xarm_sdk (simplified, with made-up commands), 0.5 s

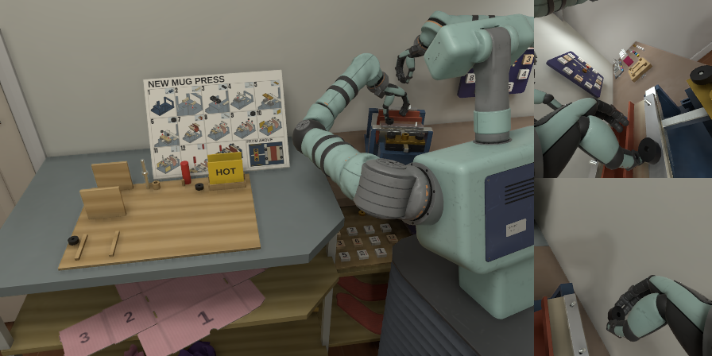R 635 -200 211, 0 0 -100, 100 0 0, 17, tips 13 23 104, 18 54 105, 4 53 105. L 546 -113 138, 0 -14 -99, 3 99 -14, 41, tips 11 -11 105, 18 -65 106, 4 -64 105. Base. Camera -412 688 688, 78 -30 -54, -38 -93 -3
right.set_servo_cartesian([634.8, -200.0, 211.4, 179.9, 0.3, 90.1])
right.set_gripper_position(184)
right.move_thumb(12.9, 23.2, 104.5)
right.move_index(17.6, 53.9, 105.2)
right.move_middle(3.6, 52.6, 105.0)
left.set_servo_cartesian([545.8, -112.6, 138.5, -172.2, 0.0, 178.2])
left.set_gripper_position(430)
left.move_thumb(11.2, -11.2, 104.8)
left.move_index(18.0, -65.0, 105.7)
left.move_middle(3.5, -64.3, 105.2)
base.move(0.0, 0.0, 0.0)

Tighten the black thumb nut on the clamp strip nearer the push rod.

right.set_servo_cartesian([633.8, -201.0, 211.7, 179.9, 0.2, 90.1])
right.set_gripper_position(28)
right.move_thumb(13.9, 35.3, 101.4)
right.move_index(17.1, 45.5, 102.5)
right.move_middle(3.3, 49.5, 104.1)
left.set_servo_cartesian([524.1, -98.4, 135.9, -172.0, 0.5, 192.2])
left.set_gripper_position(393)
left.move_thumb(12.3, -14.3, 104.2)
left.move_index(17.9, -65.0, 105.7)
left.move_middle(3.6, -64.3, 105.2)
base.move(-0.1, 0.1, 0.0)
